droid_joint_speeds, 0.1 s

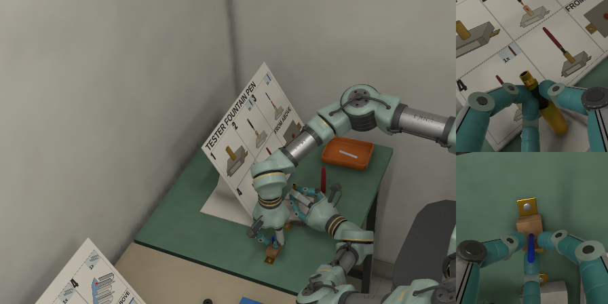R joints 91 9 -114 73 -105 81 -106, 560 -35 870, 0 0 -100, 82 -58 0, 14, tips 0 -15 147, 13 8 147, -13 7 147. L joints 53 -3 -101 80 -18 -82 -142, 568 -186 903, 92 -38 0, -38 -92 0, 4, tips 0 16 145, 5 -5 144, -4 -4 142. Torso joints 387. Base. Camera 15 921 2166, 42 -62 -66, -86 -49 -9

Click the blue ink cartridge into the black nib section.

[0.00, 0.00, 0.00, 0.00, 0.00, 0.00, 0.00, 0.97, 0.000, 0.019, 0.000, -0.014, -0.012, 0.001, 0.020, -0.008, 0.001, 0.00, 0.00, 0.00, 0.00, 0.00, 0.00, 0.00, 0.81, 0.000, 0.000, 0.000, 0.000, 0.000, 0.000, 0.000, 0.000, 0.000, 0.000, 0.000, 0.000, 0.00]
